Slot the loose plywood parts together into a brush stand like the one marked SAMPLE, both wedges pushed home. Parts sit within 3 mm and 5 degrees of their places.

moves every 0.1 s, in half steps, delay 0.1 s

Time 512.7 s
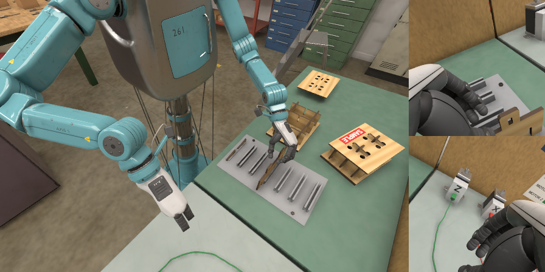C548 R488617299512599508556500417022t515528624i521565626m504566625e399562338 L565648357471591469426499567017t515470624i521438625m504437625e545595459

hold
hold
hold
hold
L499508499
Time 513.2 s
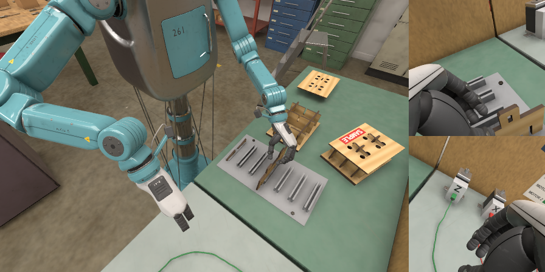C548 R488617299512599508556500417022t515528624i521565626m504566625e399562338 L565649357471591469426500567017t515470624i521438625m504437625e545595459

L496518496501502499500
L493526493
L491530490
L491532490
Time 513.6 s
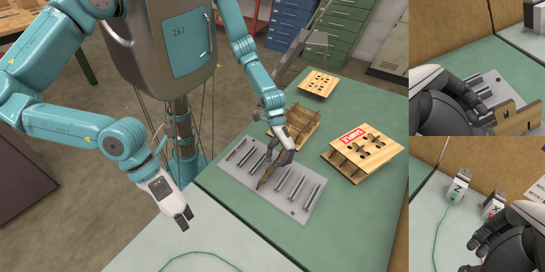C548 R488617299512599508556500417022t515528624i521565626m504566625e399562338 L564653356471591470426500568017t515470624i521438625m504437625e544594457

L489530491e498490480
L491526492e504488483
L495520494e501490486
Le498496491
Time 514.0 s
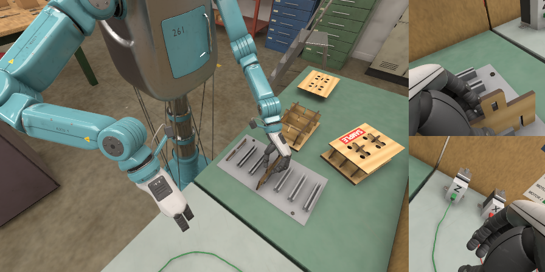C548 R488617299512599508556500417022t515528624i521565626m504566625e399562338 L562659355472591470426500568017t515470624i521438625m504437625e543592453

hold
L500500500
Lt500497500i500502500m500503500
Lt500495500i500504500m500505500
Lt500495500i500504500
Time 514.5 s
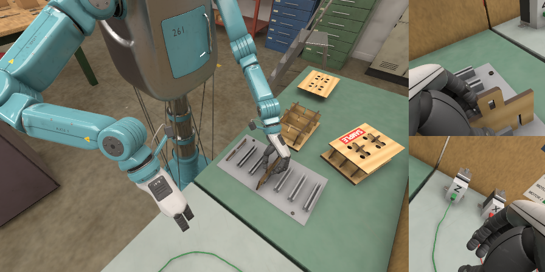C548 R488617299512599508556500417022t515528624i521565626m504566625e399562338 L562660354472591469426500568016t515469624i521438625m504438625e542592452

Lt500495500i500505500m500505500
Lt500495500i500505500m500505500
Lt500496500i500505500m500505500
Lt500500499i500505500m501500500
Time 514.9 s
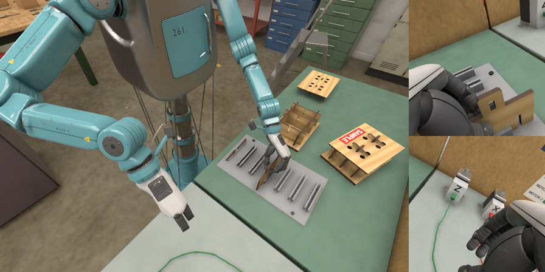C548 R488617299512599508556500417022t515528624i521565626m504566625e399562338 L562660354472591469426500568005t515463625i522443625m504444625e542592452

Lt500496498i499502499m501501499
Lt501491497i499503498m500502498
Lt501489497i499504498m500503499
Li500505498m500503499
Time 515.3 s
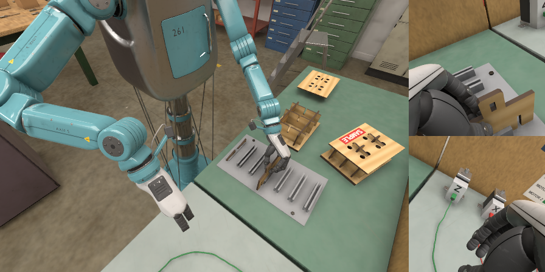C548 R488617299512599508556500417022t515528624i521565626m504566625e399562338 L562660354472591470426500568003t515463624i521445625m504445625e542592452

Lt501492498
hold
hold
L500488500
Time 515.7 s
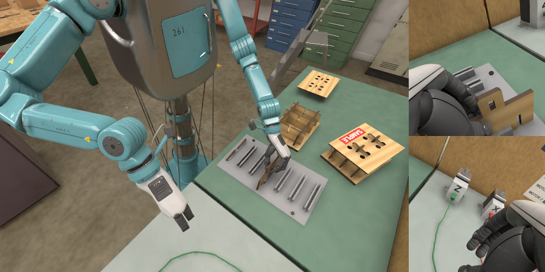C548 R488617299512599508556500417022t515528624i521565626m504566625e399562338 L562660354472591470426500568002t515462624i521445625m504445625e542592452

L500472500
L500446500
L500420500
L501394499e530498524
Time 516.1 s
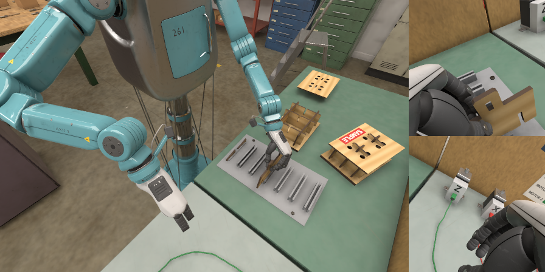C548 R488617299512599508556500417022t515528624i521565626m504566625e399562338 L562654354472591469426500568002t515462624i521445625m504445625e544593455

L504382502e536490519
L513392518e538488522
L529416539501502501500
L551454570503504503500
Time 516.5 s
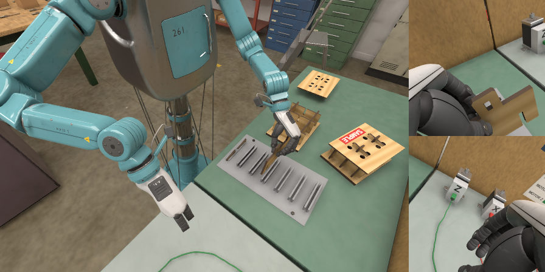C548 R488617299512599508556500417022t515528624i521565626m504566625e399562338 L563632355472591469426500567002t515462624i522445625m504445625e550592460

L569484593502506506500
L577498605502506506500
L578500610
L577500608501504501500
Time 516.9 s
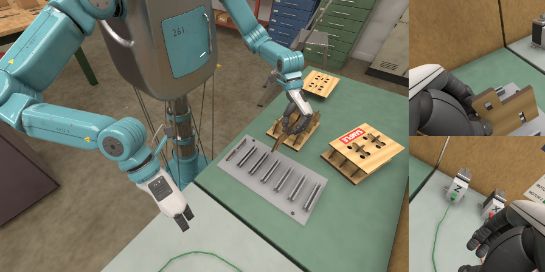C548 R488617299512599508556500417022t515528624i521565626m504566625e399562338 L574626370469591471428498569002t515462624i522445625m504445625e560591476

L574502608
L574500608499502499500e528470595
L573502606497500497500
L565514597499498496500
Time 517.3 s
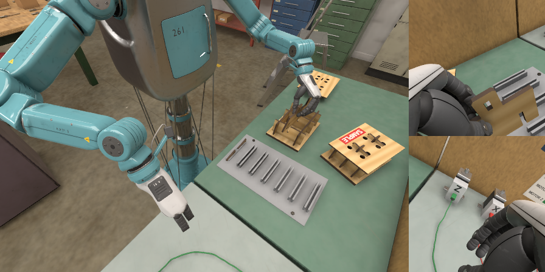C548 R488617299512599508556500417022t515528624i521565626m504566625e399562338 L589626393468591472430497571002t515462624i522445625m504445625e566586496

L553530581
L531548547
L512558516
L501550501
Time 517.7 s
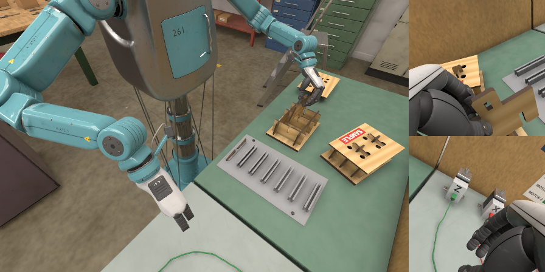C548 R488617299512599508556500417022t515528624i521565626m504566625e399562338 L602630412470591471429499570002t515462624i522445625m504445625e567583508

L500530500
L500514500
hold
hold
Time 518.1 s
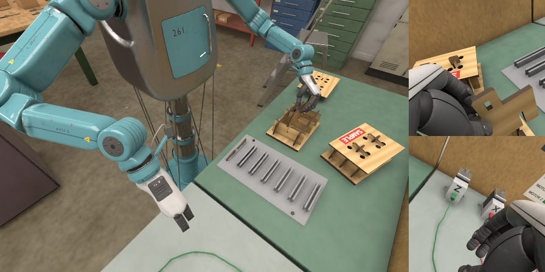C548 R488617299512599508556500417022t515528624i521565626m504566625e399562338 L603639413470591471429499571002t515462624i522445625m504445625e565585507

hold
L499500499502500496500
L499498499505498493500
L496498498509498489500
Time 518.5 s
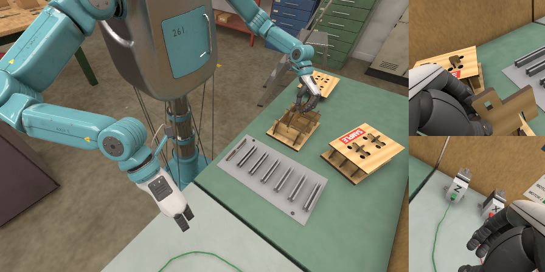C548 R488617299512599508556500417022t515528624i521565626m504566625e399562338 L603639413471591472429499570002t515462624i522445625m504445625e565585507

L496498498511498485500
L499500499511498485500
L499498499508500491500
L499498499503500495500
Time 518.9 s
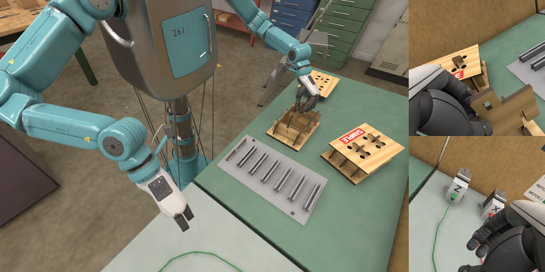C548 R488617299512599508556500417022t515528624i521565626m504566625e399562338 L603639413479595477428501569002t515462624i522445625m504445625e564586506

hold
hold
hold
L501502501
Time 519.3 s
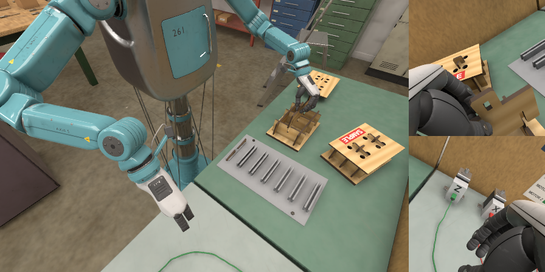C548 R488617299512599508556500417022t515528624i521565626m504566625e399562338 L603639413482596479428502569002t515462624i522445625m504445625e564586506

L501506501504498499500
L500508500
L500510500
L500510500501500499500
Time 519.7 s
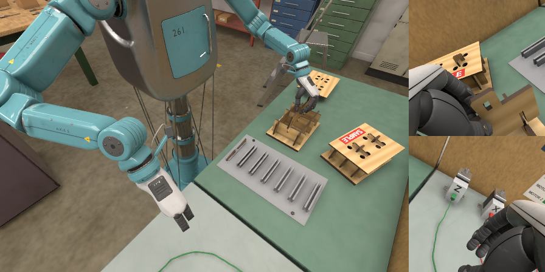C548 R488617299512599508556500417022t515528624i521565626m504566625e399562338 L603640413483597481427501569002t515462624i522445625m504445625e564586506

L499512501m500504498
L500510500
L500512500
L500510500
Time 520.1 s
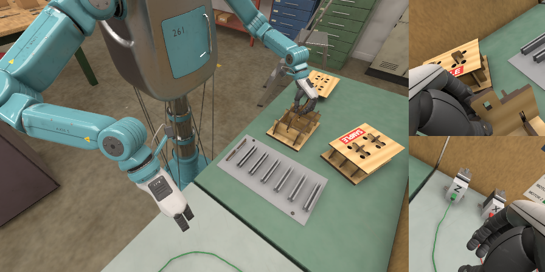C548 R488617299512599508556500417022t515528624i521565626m504566625e399562338 L603642413483597481427501569002t515462624i522445625m504445625e563587505

L500510500
L500510500
L500512500
L500512500
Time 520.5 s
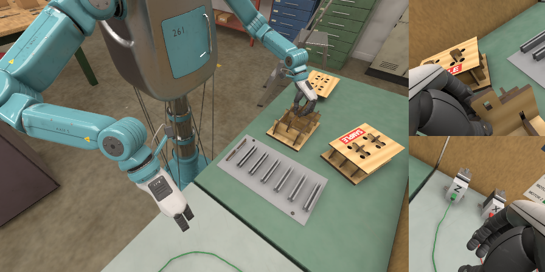C548 R488617299512599508556500417022t515528624i521565626m504566625e399562338 L603645413483597481427501569002t515462624i522445625m504445625e563588504

L500510500
L500510500
L500510500
L500512500
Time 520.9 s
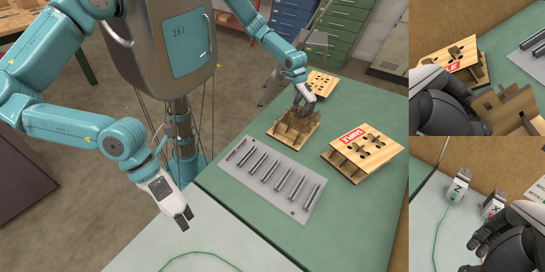C548 R488617299512599508556500417022t515528624i521565626m504566625e399562338 L603647413483597481427501569002t515462624i522445625m504445625e562588504

L500512500
L500510500
L500510500
L500510500
